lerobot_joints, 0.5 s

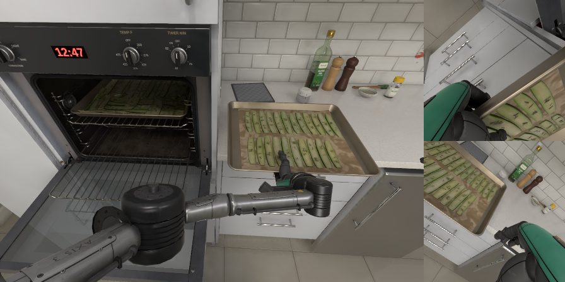R joints 64 114 -67 121 90 -45 12, 372 -463 1100, 0 0 -100, 100 0 0, 96, tips 15 -12 123, 21 104 125, 4 106 125, -13 107 122, -28 104 102. L joints 56 -18 -89 56 -1 -74 -90, 539 -184 967, 100 2 5, -5 0 100, 13, tips 15 -29 124, 21 -57 125, 3 -57 126, -13 -57 123, -28 -57 109. Torso joints 362. Camera 98 4 1427, 74 5 -67, 6 -100 0
{"right_j1.pos": 63.6, "right_j2.pos": 114.1, "right_j3.pos": -67.4, "right_j4.pos": 121.4, "right_j5.pos": 90.3, "right_j6.pos": -45.1, "right_j7.pos": 12.4, "right_grip.pos": 100, "right_thumb_x.pos": 15.0, "right_thumb_y.pos": -12.3, "right_thumb_z.pos": 123.0, "right_index_x.pos": 20.9, "right_index_y.pos": 104.1, "right_index_z.pos": 124.8, "right_middle_x.pos": 4.0, "right_middle_y.pos": 106.2, "right_middle_z.pos": 125.2, "right_ring_x.pos": -12.5, "right_ring_y.pos": 107.0, "right_ring_z.pos": 121.5, "right_little_x.pos": -28.1, "right_little_y.pos": 104.4, "right_little_z.pos": 102.2, "left_j1.pos": 56.4, "left_j2.pos": -17.8, "left_j3.pos": -89.4, "left_j4.pos": 55.7, "left_j5.pos": -1.1, "left_j6.pos": -74.4, "left_j7.pos": -89.6, "left_grip.pos": 14, "left_thumb_x.pos": 15.4, "left_thumb_y.pos": -29.4, "left_thumb_z.pos": 124.1, "left_index_x.pos": 21.1, "left_index_y.pos": -57.4, "left_index_z.pos": 125.0, "left_middle_x.pos": 3.3, "left_middle_y.pos": -57.5, "left_middle_z.pos": 126.1, "left_ring_x.pos": -13.3, "left_ring_y.pos": -57.5, "left_ring_z.pos": 123.2, "left_little_x.pos": -28.1, "left_little_y.pos": -57.2, "left_little_z.pos": 109.5, "t1.pos": 362.2}

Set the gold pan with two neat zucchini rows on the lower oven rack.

{"right_j1.pos": 63.6, "right_j2.pos": 114.5, "right_j3.pos": -67.4, "right_j4.pos": 121.7, "right_j5.pos": 90.3, "right_j6.pos": -44.9, "right_j7.pos": 12.4, "right_grip.pos": 100, "right_thumb_x.pos": 14.9, "right_thumb_y.pos": -12.0, "right_thumb_z.pos": 123.1, "right_index_x.pos": 21.0, "right_index_y.pos": 105.1, "right_index_z.pos": 124.4, "right_middle_x.pos": 4.0, "right_middle_y.pos": 106.3, "right_middle_z.pos": 125.1, "right_ring_x.pos": -12.6, "right_ring_y.pos": 106.7, "right_ring_z.pos": 121.6, "right_little_x.pos": -28.2, "right_little_y.pos": 104.3, "right_little_z.pos": 102.2, "left_j1.pos": 55.1, "left_j2.pos": -15.7, "left_j3.pos": -90.6, "left_j4.pos": 61.8, "left_j5.pos": -3.8, "left_j6.pos": -77.4, "left_j7.pos": -86.5, "left_grip.pos": 0, "left_thumb_x.pos": 15.7, "left_thumb_y.pos": -32.8, "left_thumb_z.pos": 123.7, "left_index_x.pos": 20.4, "left_index_y.pos": -46.4, "left_index_z.pos": 120.8, "left_middle_x.pos": 4.8, "left_middle_y.pos": -46.5, "left_middle_z.pos": 121.0, "left_ring_x.pos": -12.0, "left_ring_y.pos": -48.9, "left_ring_z.pos": 119.9, "left_little_x.pos": -25.7, "left_little_y.pos": -51.2, "left_little_z.pos": 108.2, "t1.pos": 362.4}
